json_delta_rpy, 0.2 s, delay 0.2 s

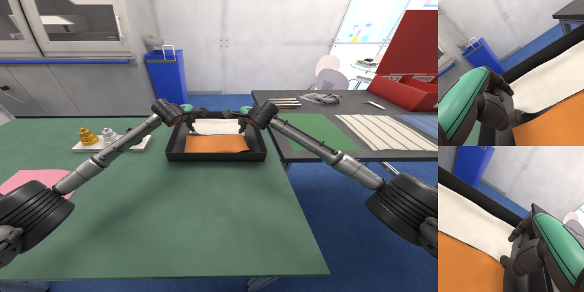R 720 -92 45, 34 12 -93, 94 -1 34, 17, tips 15 25 124, 15 69 125, 6 43 73, -10 40 63, -22 40 57. L 727 111 51, 34 -12 -93, -94 0 -34, 17, tips 15 -24 124, 15 -70 125, 7 -44 74, -10 -40 63, -21 -39 59. Base. Head 0 28. Camera 190 0 397, 75 0 -66, 0 -100 0

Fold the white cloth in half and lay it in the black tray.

{"right": {"position": {"x": -10.6, "y": 0.0, "z": 20.1}, "grip": 0.16, "ring": {"ring_x": 0.0, "ring_y": -0.2, "ring_z": 1.1}, "little": {"little_x": 0.9, "little_y": -0.3, "little_z": 1.1}}, "left": {"position": {"x": -10.2, "y": -0.4, "z": 19.9}, "grip": 0.17, "ring": {"ring_x": 0.0, "ring_y": 0.2, "ring_z": 1.1}}}
